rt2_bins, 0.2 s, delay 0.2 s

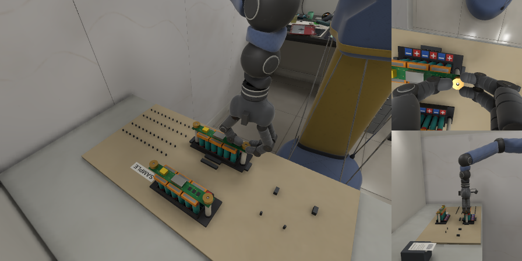R 741 -386 97, 0 0 -100, 6 100 0, 12, tips 0 -19 158, 15 16 160, -15 16 159. Base. Camera 1147 -312 529, -64 -37 -67, -46 88 -5

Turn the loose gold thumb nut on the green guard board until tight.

0 127 129 128 128 128 55 255 128 128 128 128 128 128 128 128 128 128 128 128
